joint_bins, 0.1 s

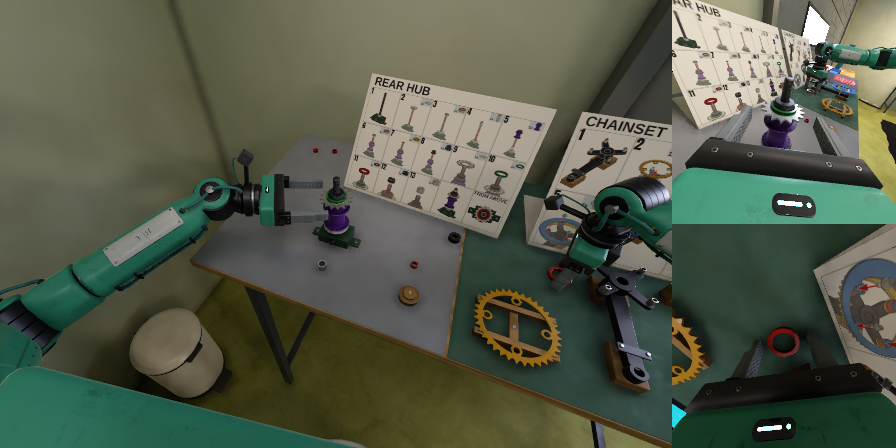R joints 65 59 -71 96 -103 89 -26, 587 -388 13, -1 0 -100, 87 -49 -1, 66. L joints 29 50 -36 108 -57 37 -63, 585 146 134, 33 -94 -11, -94 -33 2, 91. Torso joints 683. Base. Camera 133 16 558, 67 14 -73, 20 -98 0

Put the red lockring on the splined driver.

128 128 128 128 128 128 128 138 128 128 128 128 128 128 128 212 128 128 128 128
